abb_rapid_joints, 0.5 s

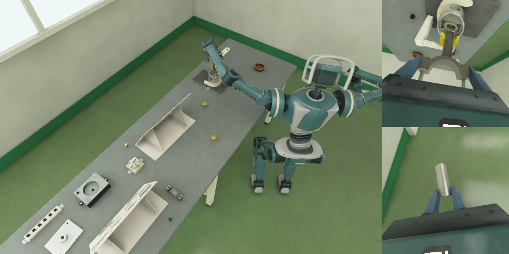R joints -39 106 26 111 -111 99 134, 355 -534 64, -15 -61 -78, -97 23 0, 28. L joints -23 118 17 55 -36 82 121, 481 568 262, 43 -31 -85, 58 81 -1, 108. Torso joints 278. Base. Camera -989 689 1409, 59 3 -81, 3 -100 -1
T_ROB_R: MoveAbsJ [-38.7,105.8,25.6,110.6,-111.5,99.4,133.7], vmax, fine, tool0;
T_ROB_R: g_MoveTo 28.3;
T_ROB_L: MoveAbsJ [-22.8,118.5,17.2,54.8,-36.4,81.6,121.3], vmax, fine, tool0;
T_ROB_L: g_MoveTo 107.9;
Set_torso [277.7];
Set_base [0.0,0.0,0.0];

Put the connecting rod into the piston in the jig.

T_ROB_R: MoveAbsJ [-38.6,105.8,25.5,110.7,-111.6,99.5,133.8], vmax, fine, tool0;
T_ROB_R: g_MoveTo 18.8;
T_ROB_L: MoveAbsJ [-21.9,117.5,16.4,56.4,-37.1,80.4,121.4], vmax, fine, tool0;
T_ROB_L: g_MoveTo 97.9;
